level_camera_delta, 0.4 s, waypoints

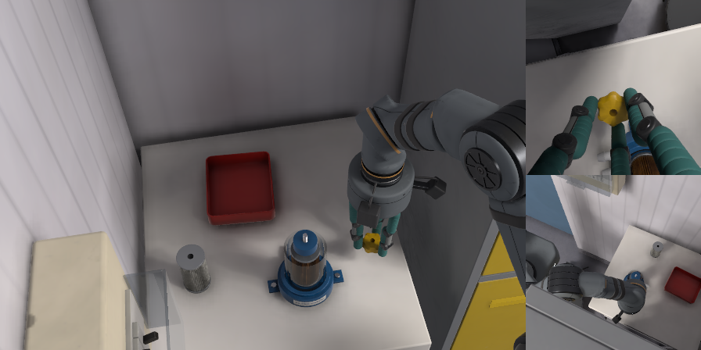R 137 1017 627, 1 100 0, 61 -1 -79, 35. Camera 1089, -4 79 61, 100 5 0

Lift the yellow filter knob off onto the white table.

R502537500501524500465
